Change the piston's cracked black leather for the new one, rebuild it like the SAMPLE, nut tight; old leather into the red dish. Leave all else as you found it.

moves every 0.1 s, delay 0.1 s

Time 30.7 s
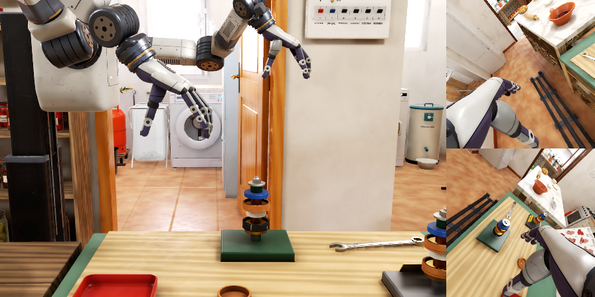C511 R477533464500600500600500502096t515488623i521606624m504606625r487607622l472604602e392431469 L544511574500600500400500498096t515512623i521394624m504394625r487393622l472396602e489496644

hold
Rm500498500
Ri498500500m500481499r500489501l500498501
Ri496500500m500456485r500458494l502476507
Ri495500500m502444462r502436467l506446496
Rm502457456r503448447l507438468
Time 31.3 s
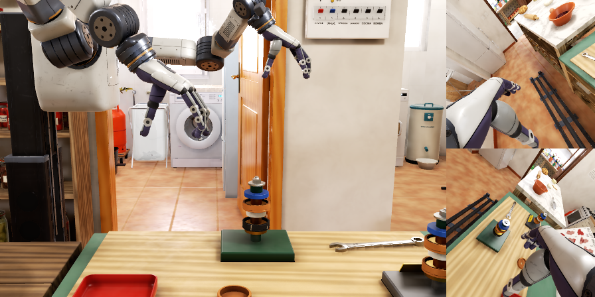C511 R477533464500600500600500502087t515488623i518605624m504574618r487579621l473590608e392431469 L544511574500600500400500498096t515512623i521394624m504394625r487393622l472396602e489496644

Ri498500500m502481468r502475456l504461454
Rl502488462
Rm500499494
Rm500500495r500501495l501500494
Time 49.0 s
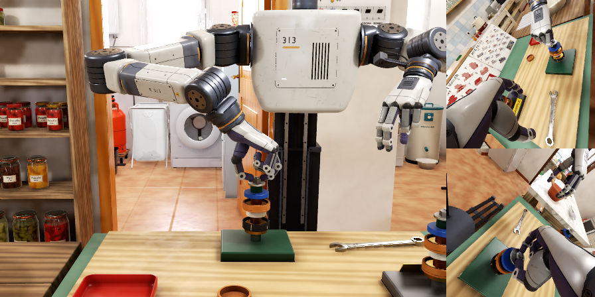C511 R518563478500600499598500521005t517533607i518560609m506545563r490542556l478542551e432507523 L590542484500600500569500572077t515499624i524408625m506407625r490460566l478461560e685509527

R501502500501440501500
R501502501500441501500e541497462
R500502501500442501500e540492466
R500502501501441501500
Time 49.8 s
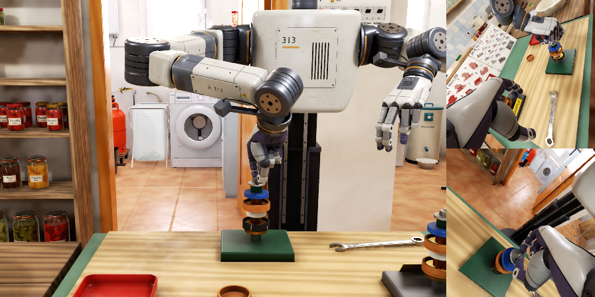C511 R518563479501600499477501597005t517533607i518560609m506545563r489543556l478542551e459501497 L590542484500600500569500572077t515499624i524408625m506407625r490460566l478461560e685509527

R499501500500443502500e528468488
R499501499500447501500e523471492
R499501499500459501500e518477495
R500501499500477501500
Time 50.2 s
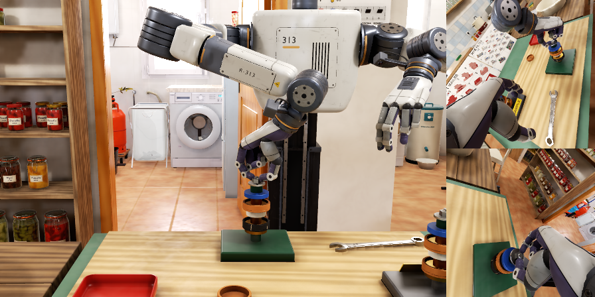C511 R518563480501600500417501556005t517533607i518560609m506545563r489543556l478542551e470487492 L590542484500600500569500572077t515499624i524408625m506407625r490460566l478461560e685509527

R500502499500491501500
hold
hold
R500500499500500500500
hold
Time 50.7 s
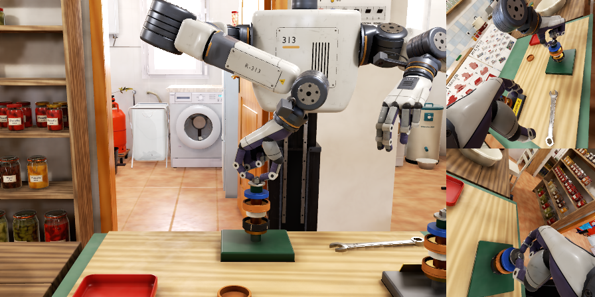C511 R518563480501600500410501544005t517533607i518560609m506545563r489543556l478542551e472483492 L590542484500600500569500572077t515499624i524408625m506407625r490460566l478461560e685509527

hold
hold
R500500500500500500500
hold
hold
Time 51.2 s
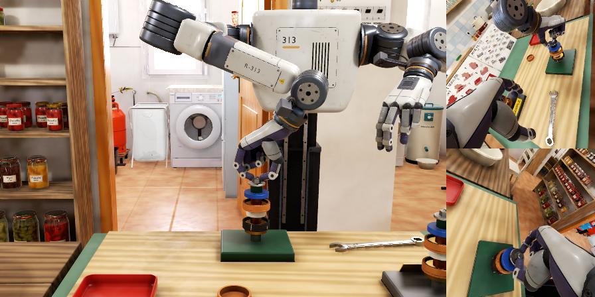C511 R518563480501600500410501544005t517533607i518560609m506545563r489543556l478542551e471483492 L590542484500600500569500572077t515499624i524408625m506407625r490460566l478461560e685509527

hold
Rt505521485
Rt503513493i503486492
Rt500501499i500498499
Rt500498500i499502500
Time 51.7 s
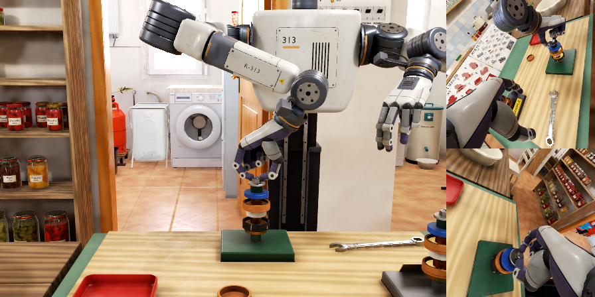C511 R518563480501600500410501544005t517533607i521559609m506545563r489543556l478542551e471483492 L590542484500600500569500572077t515499624i524408625m506407625r490460566l478461560e685509527

Rt500495502i497504500
Rt500493501i499507499m500499502r500499502l500499501
Ri498506499m500499506r500498504l501498503
Rt501499498i499503499m500498507r501497505l501498506
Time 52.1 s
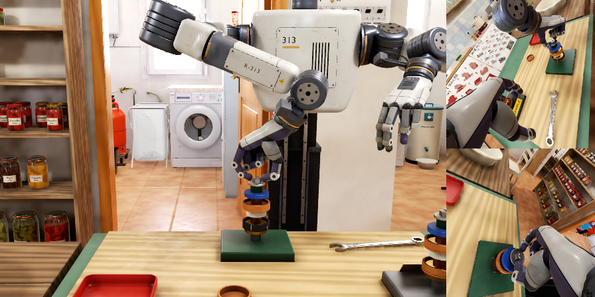C511 R518563480501600500410501544012t517527608i519565608m506545564r490542557l478542552e471483492 L590542484500600500569500572077t515499624i524408625m506407625r490460566l478461560e685509527

Rt501502499i499500500m500499507r500499506l501499503
R500501499500505501500m500500506r500500504
R501501499500516501500r500501504l500500502
R501501498500531501500r500500502
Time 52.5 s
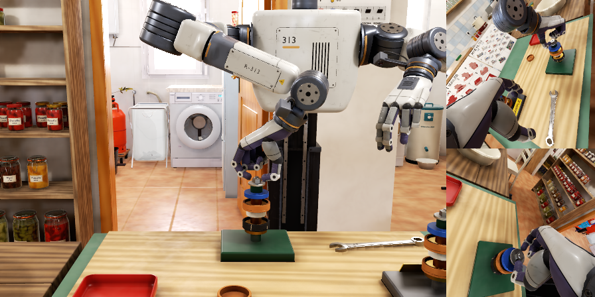C511 R518563480501600500413500548012t517528607i517566608m506543573r490541563l478540556e471484492 L590542484500600500569500572077t515499624i524408625m506407625r490460566l478461560e685509527

R501501498500546500500r500500502e490508503
R501501499500555500500l500500502
R500500499500559500500r500499501
R500500499500560500500l501500501e470507513
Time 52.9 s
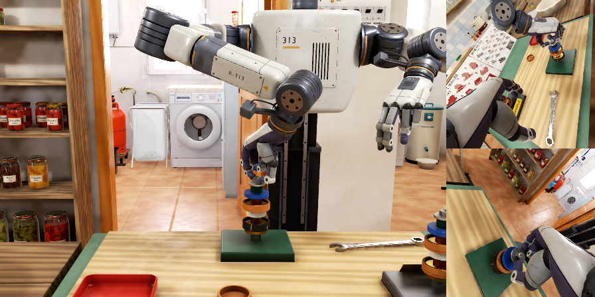C511 R519563479500600500458500591012t517529607i517566608m506544574r490541565l478540558e468487493 L590542484500600500569500572077t515499624i524408625m506407625r490460566l478461560e685509527

R500500498500560500500
R500500498500559500500l501499501e462502521
R499500499500559499500
R499500499500560499500e455499532
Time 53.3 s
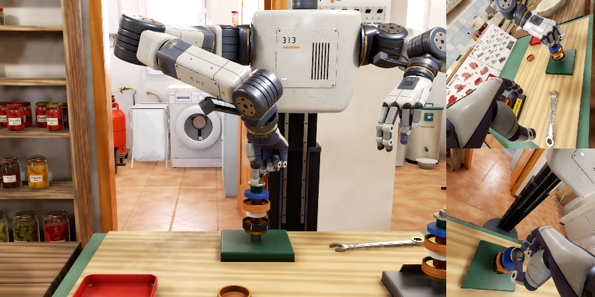C511 R519563478499600500537500593012t517529607i517566608m506544574r490540566l479539559e455490499 L590542484500600500569500572077t515499624i524408625m506407625r490460566l478461560e685509527

R498500499499560499500
R498500499499559500500e460491536
R498500500499559500500
R499499500500554499500e475483529
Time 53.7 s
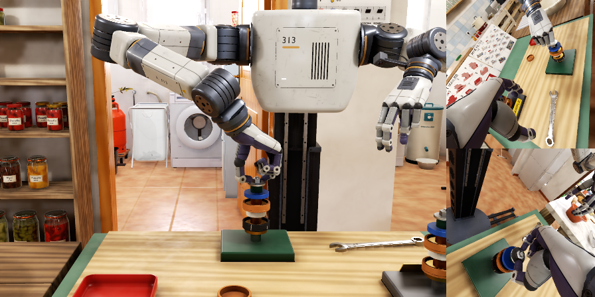C511 R518564478499600500593501536012t517529607i517566608m506544574r490540566l479539560e439489512 L590542484500600500569500572077t515499624i524408625m506407625r490460566l478461560e685509527

R500499501499544499500
R500499501499535500500e493476512
R500500500500530500500e500471505
R499500500500529500500
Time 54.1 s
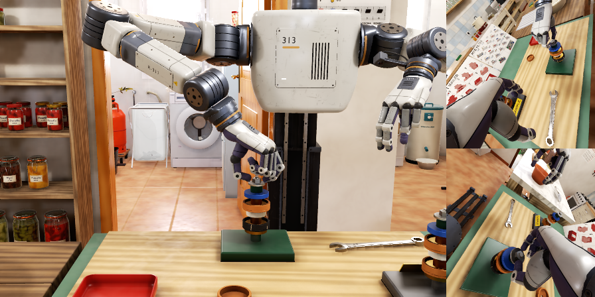C511 R517563478499600500598501478012t517529607i517566608m506544574r490540566l479539560e432481521 L590542484500600500569500572077t515499624i524408625m506407625r490460566l478461560e685509527

R500500501500527500500e501485503
R500500502500525499500e491508509
R500500501500525499500e486525511
R498500500500526500500
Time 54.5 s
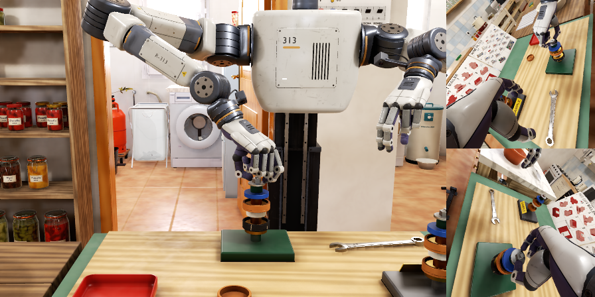C511 R517563478500600500584500445012t517529607i517566608m506544574r490540566l479539560e432475522 L591542484500600500569500572077t515499624i524408625m506407625r490460566l478461560e685509527

R499500499500531500500
R499500499500538500500
R500500500500545500500
R500500500499551500500e520519474
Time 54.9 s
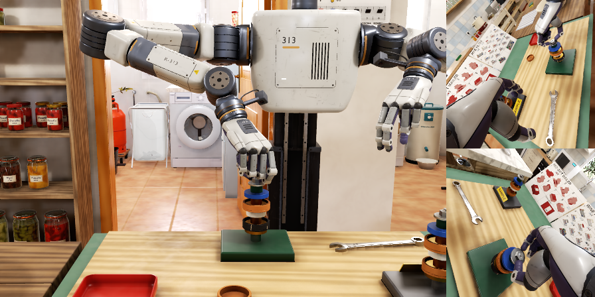C511 R517563478500600501551501414012t517529607i517566608m506544574r490540566l479539560e429486524 L590542484500600500569500572077t515499624i524408625m506407625r490460566l478461560e685509527

R500500501499556500500
R501499501500560500500e542515456
R501500502500561500500
R501500501500560501500e551517460
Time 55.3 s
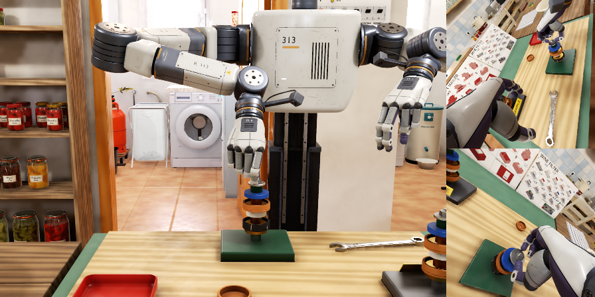C511 R517563479501600500478500403012t517529607i517566608m506544574r490540566l479539560e439493512 L590542484500600500569500572077t515499624i524408625m506407625r490460566l478461560e685509527

R501501502501558501500e552500464
R501501502501549501500e546486471
R501500501501537502500e533482480
R500500501501521501500
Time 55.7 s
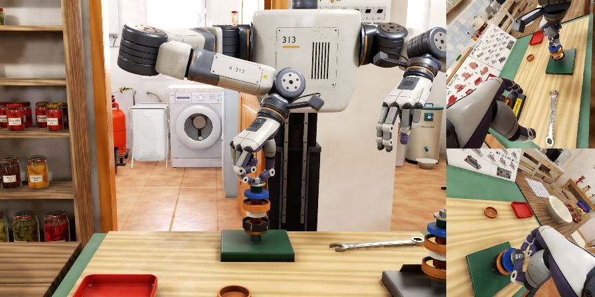C511 R517563479501600499419500442012t517528607i517566608m506544574r490540566l479539560e457495498 L590542484500600500569500572077t515499624i524408625m506407625r490460566l478461560e685509527

hold
hold
R500500500
hold
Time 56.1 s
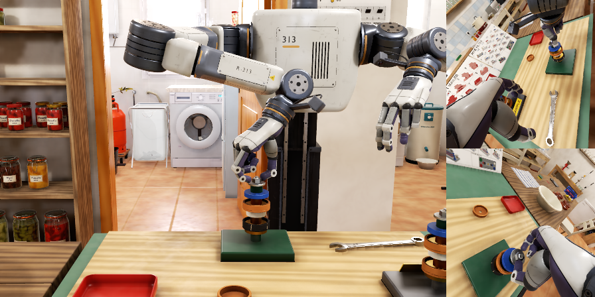C511 R517563479500600500412500452012t517528607i517566608m506544574r490540566l479539560e461493496 L590542484500600500569500572077t515499624i524408625m506407625r490460566l478461560e685509527

R501500500500495500500t500505500i501495500e502489499
R500500500500486500500e499478501
R499500500500484500500i501495500
Rt500499500i500495500
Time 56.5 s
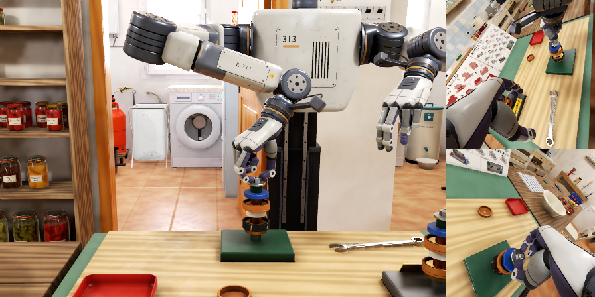C511 R517563479500600500418500443006t518532607i518562608m506544574r490540566l479539560e461489496 L590542484500600500569500572077t515499624i524408625m506407625r490460566l478461560e685509527

R499499500500491500500t500497499i500499499
R499500499500483500500t500506496i501492495m500500499r500501499l500500498e492490505
R500500499500468500500t502516491i504484490m500500497r500500497e480491512
R500500499500455500500t503522487i505480486l501500497
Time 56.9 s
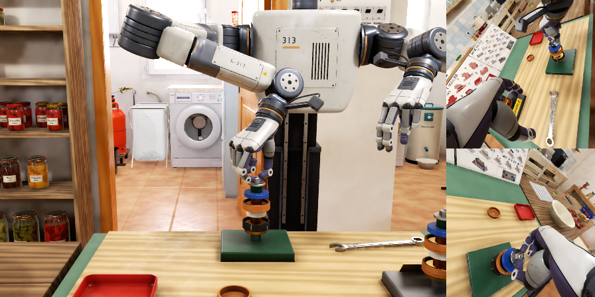C511 R517563479500600500431500428006t517531606i518559607m506544573r490540565l479539559e459485497 L590542484500600500569500572077t515499624i524408625m506407625r490460566l478461560e685509527

R499500499500446500500i504481487m500500497r500500497
R499500498500443500500t503523486i505479486m500500497r500500497l501501497e454487537
R500500498500441500500m500500497r500500497
R500500498500441500500m500500497r500500497l500500498e464484539
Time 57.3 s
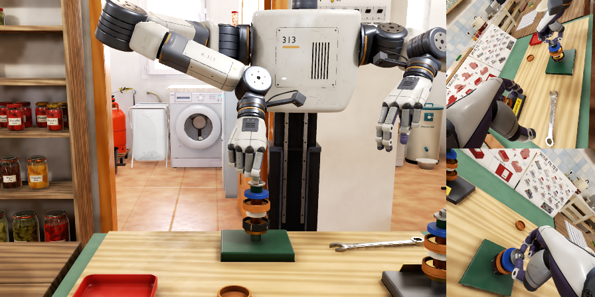C511 R517563479500600500496500400005t518532607i518560607m506544569r490540562l479539556e444481508 L590542484500600500569500572077t515499624i524408625m506407625r490460566l478461560e685509527

R500501499500443500500i505478486m500500497r500500497l500500498
R501501499500445500500e496466515
R501501499500452499500m500500497r500501498l500501498
R500501499500466499500e518464495
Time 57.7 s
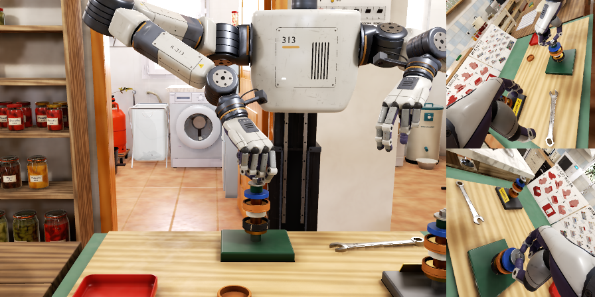C511 R517563478499600500567501426005t518532607i518560608m506544566r490540559l479540553e435472520 L590542484500600500569500572077t515499624i524408625m506407625r490460566l478461560e685509527

R500501499500478500500e511484496
R499501499500483500500i505478485m500501498r500501499l500501499e504497498
R499501499500484500500e501502498
R500501498500484500500
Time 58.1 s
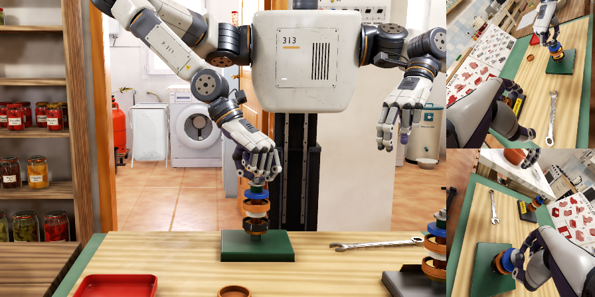C511 R517563478500600500587500451005t518532607i518560608m506544563r490541557l478541552e440463518 L590542484500600500569500572077t515499624i524408625m506407625r490460566l478461560e685509527

R500501498500484500500r499501499l500501499
R500501498500481500500e479542507
R500502498501472500500
R500501499501463500500
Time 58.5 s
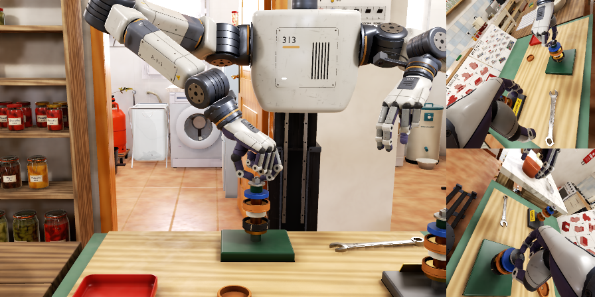C511 R518563478500600499597500474005t518532607i518560608m506545562r490542556l478542551e435471520 L590542484500600500569500572077t515499624i524408625m506407625r490460566l478461560e685509527

R501501499501455500500
R501501499500448500500e519522476
R501501500501443499500
R501501500501441500500e536509466
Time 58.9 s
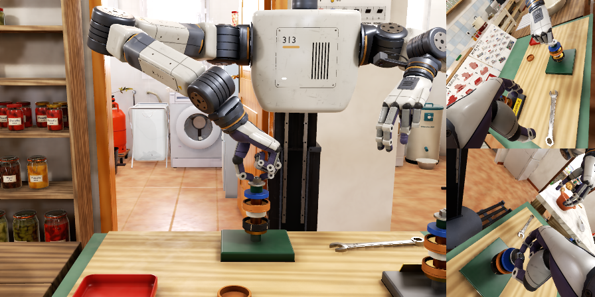C511 R518563478499600499593501536005t518532607i518560608m506545562r490542556l478542551e436485515 L590542484500600500569500572077t515499624i524408625m506407625r490460566l478461560e685509527

R501501500501441500500
R501501500500441500500e543502468
R501501500501442500500
R500501501500441501500e541498476
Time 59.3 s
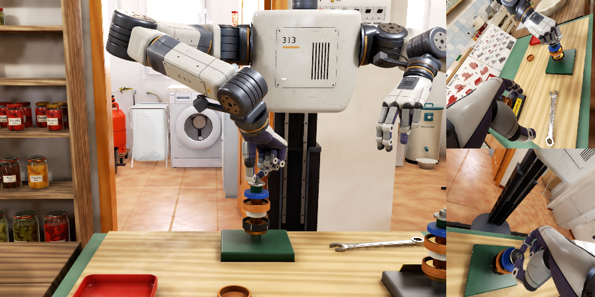C511 R518563479501600499540500592005t518532607i518560608m506545562r490542556l478542551e450487502 L590542484500600500569500572077t515499624i524408625m506407625r490460566l478461560e685509527

R500501501500441501500
R500501501500441501500e535493484
R500501500501442501500
R500501500500441501500e528490490
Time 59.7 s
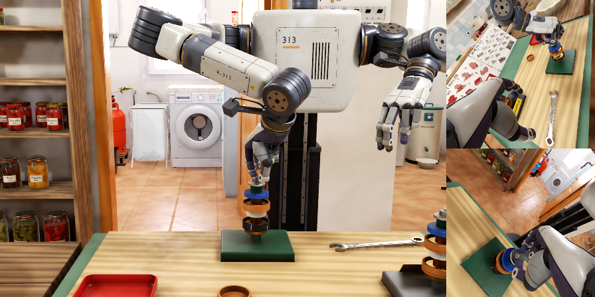C511 R518563479501600500462501593005t518532607i518560608m506545562r490542556l478542551e464486494 L590542484500600500569500572077t515499624i524408625m506407625r490460566l478461560e685509527

R500501500500447501500
R500501500500457501500
R500501500500472501500
R500501500500486501500
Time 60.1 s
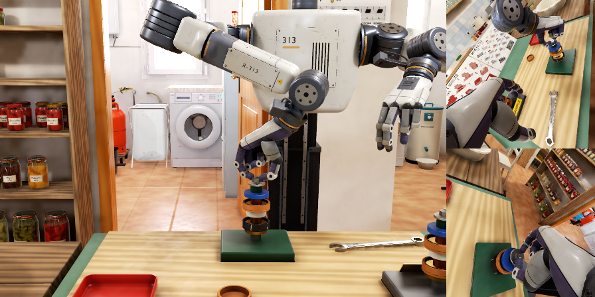C511 R518563480501600500413501550005t518532607i518560608m506545562r490542556l478542551e471483492 L590542484500600500569500572077t515499624i524408625m506407625r490460566l478461560e685509527

hold
hold
R500500500500500500500
hold
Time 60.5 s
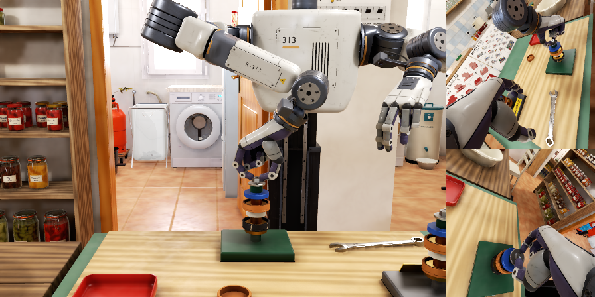C511 R518563480501600500410500544005t518532607i518560608m506545562r490542556l478542551e472482492 L590542484500600500569500572077t515499624i524408625m506407625r490460566l478461560e685509527

hold
hold
Rt502520487i504481488r500501499
Rt501509496i502491496r500501500
Rt500499500i500501500r500499500
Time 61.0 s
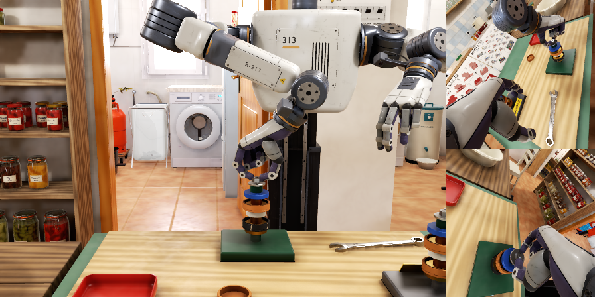C511 R518563480501600500410501544005t518532607i518560608m506545562r490542556l478542551e472482492 L590542484500600500569500572077t515499624i524408625m506407625r490460566l478461560e685509527

Rt500497500i499503500r500499500
Rt500494501i499505500
Rt500495500
Rt500498500i500504500m500499503r500499502l500499501
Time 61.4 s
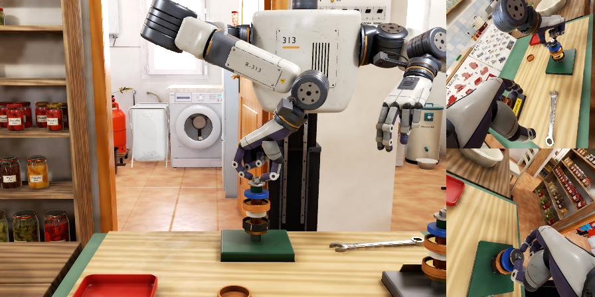C511 R518563480501600500410500544011t518528608i518563608m506545562r490542556l478542551e472482492 L590542484500600500569500572077t515499624i524408625m506407625r490460566l478461560e685509527

Rt500501499i500502500m500499507r500499504l501497503
R500500500500501500500m500499509r500499507l500499504
R501500500500510501500l500499503
R501501499500522501500i500500499m500500505r500500504l501499505
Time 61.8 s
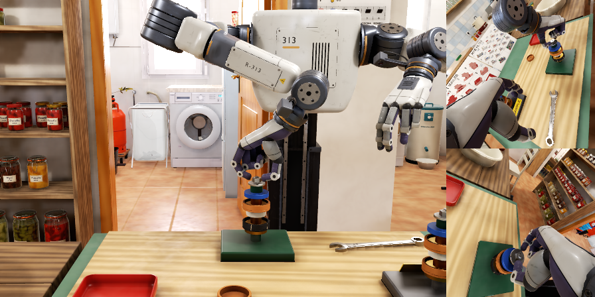C511 R518563480501600500411500545012t518528607i518566608m506543570r490540561l478540554e472482492 L590542484500600500569500572077t515499624i524408625m506407625r490460566l478461560e685509527

R501501499500537500500r500500502e495507501
R501501499499550500500m500500502r500500502l501499504
R501500499500557500500r500500502
R500500499500559500500e472509511
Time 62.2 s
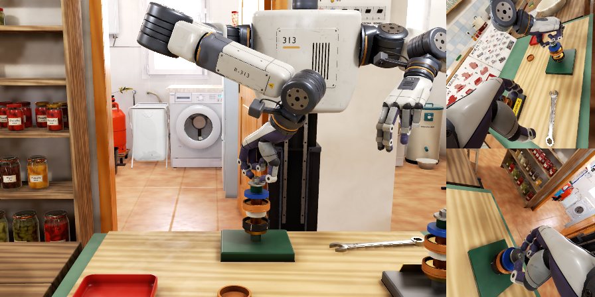C511 R518563479500600500447500585012t518528607i518566607m506543574r490540565l479539559e470485492 L590542484500600500569500572077t515499624i524408625m506407625r490460566l478461560e685509527

R500500498500559499500
R500500498500560500500e464504518
R500500499500559500500
R499499498500559500500e457498528
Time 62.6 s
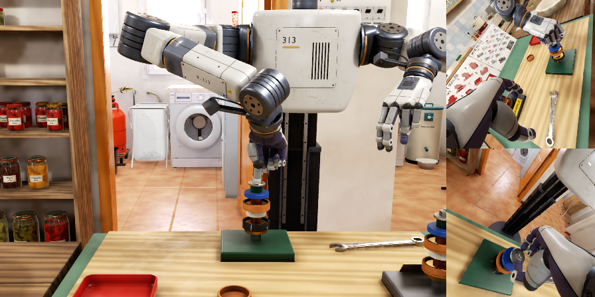C511 R518563479499600500526500597011t518528607i518566607m506543574r490540566l479539559e458488498 L590542484500600500569500572077t515499624i524408625m506407625r490460566l478461560e685509527

R499500499499560499500
R498500499499560499500e459493534
R498500500499560499500
R498499500499558500500e468484534
